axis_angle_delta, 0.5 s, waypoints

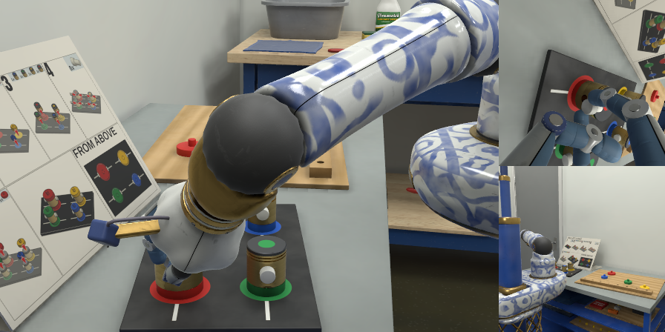R 501 436 80, 44 -51 -74, -6 -84 55, 25, tips 0 29 102, 15 8 148, -14 7 147. Base. Camera 313 980 399, 18 -92 -34, -98 -19 0

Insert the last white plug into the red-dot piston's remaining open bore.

position: -0.1 -0.2 -3.2; rotation: -0.17 0.84 0.52 3.8; gripper: 1.0; thumb: 0.0 0.0 0.0; index: -0.6 0.0 -0.2; middle: 0.6 -0.1 -0.2
base: 0.0 0.0 0.0
